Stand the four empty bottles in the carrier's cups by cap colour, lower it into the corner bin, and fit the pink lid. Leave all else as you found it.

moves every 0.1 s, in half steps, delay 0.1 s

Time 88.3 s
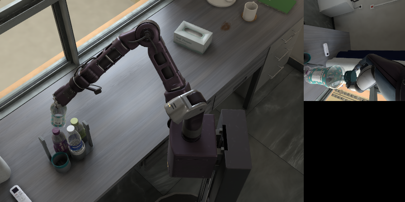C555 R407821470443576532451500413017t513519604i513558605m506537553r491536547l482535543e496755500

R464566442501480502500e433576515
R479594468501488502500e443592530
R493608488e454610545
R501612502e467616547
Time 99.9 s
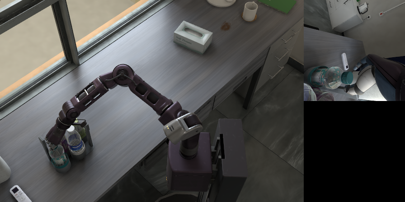C555 R393882460459590516465500406030t512510604i513569606m505536562r491534555l482533550e472818504

R502448496e501456502
R502444496e501452502
R502446499e501452502
R502452499e500454500
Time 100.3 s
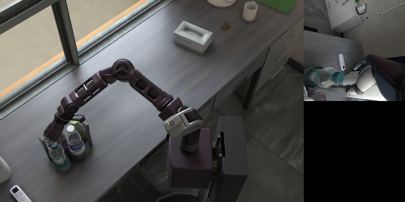C555 R393872460459590515465500406030t512510604i513569606m505536562r491534555l482532550e472809504

R502456499e500456500
R503456498e500458500
R502460496e500462500
R502462496e500464500
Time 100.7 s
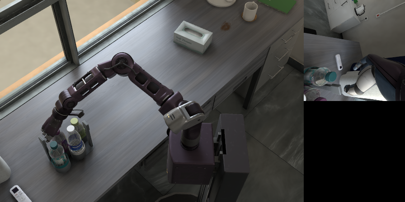C555 R393863460459590516465500406030t512510604i513569606m505536562r491534555l482532550e473800504

R501464497e498464501
R502456499e499460503
R503456498e499456503
R503466498e498460501
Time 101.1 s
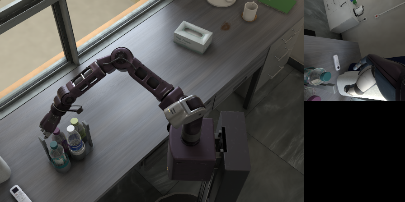C555 R393855460459590515465500406030t512510604i513569606m505536562r491534555l482532550e472792504

R503484498
hold
R501498497
hold
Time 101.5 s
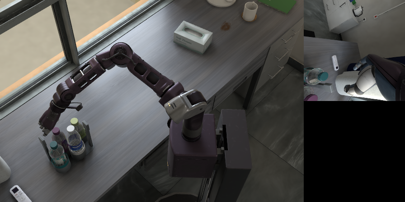C555 R393851460460590516465501406030t512510604i513569606m505536562r491534555l482532550e472787504

hold
hold
hold
R502496503
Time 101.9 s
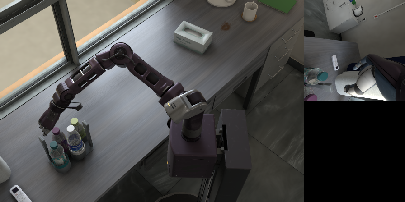C555 R393851460459590516465500406030t512510604i513569606m505536562r491534555l482532550e472787504

R503492514503504501500
R506484531504506500500
R508478546506510499500
R512472562506512499500e529472518
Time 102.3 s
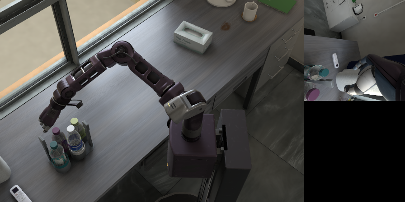C555 R393849464460590518462502407030t512510604i513569606m505536562r491534555l482532550e473786505

R516466576507516500500
R521460589509520499500
R530458600508524498500e552464530
R539456609505526497500e559464531
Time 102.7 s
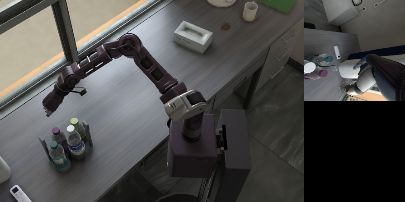C555 R397842481463589527452507413030t512510604i513569606m505536562r491534555l482532550e480780510

R549456617503530498500e570466534
R560460620501532497500e576472537
R572464618497534495500e582480538
R581474613492536493500e586488538
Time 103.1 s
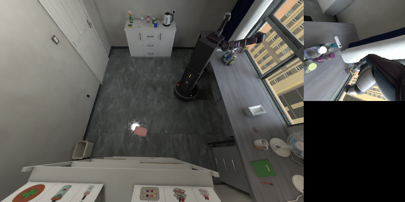C563 R851737604545589495495508600030t512510604i513569606m505536562r491534555l482532550e796677536

R507486364505536514500e463500410
R495500371508534518500e461510410
R482514384511532521500e464524415
R472528398512530526500e465536419
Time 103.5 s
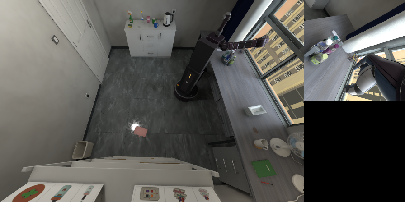C563 R852736577533594490518504598030t512510604i513569606m505536562r491534555l482532550e789676518

R461542418515524531500e469548426
R453552441516518533500e475560434
R452564461513512530500e485576445
R457574483504504524500e498590460
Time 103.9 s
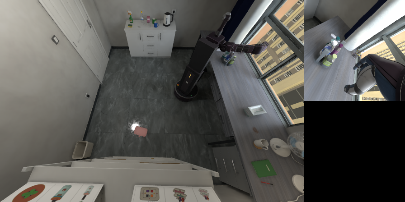C563 R845743563515599497532498595030t512510604i513569606m505536562r491534555l482532550e782685502

R461578507499496520500e506600475
R463572532496490516500e518600494
R464564553495486513500e528592513
R468552570494484509500e532586527
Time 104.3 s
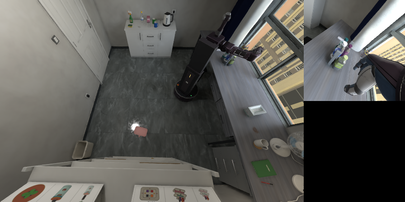C563 R836760564500600499530501595030t512510604i513569606m505536562r491534555l482532550e783704497

R469540581493482502500e537576540
R474524586490480498500e539556549
R478512587489480493500e541538558
R483500586488480489500e540526562
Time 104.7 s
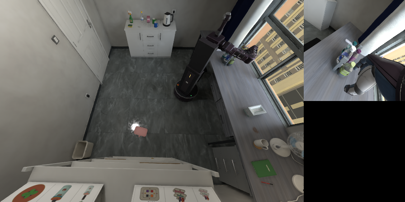C563 R830767579499600493517508598030t512510604i513569606m505536562r491534555l482532550e790719504

R483490582489482487500e536516561
R487482577488484483500e532510560
R489478567490486481500e528500554
R489476559490488481500e523498549
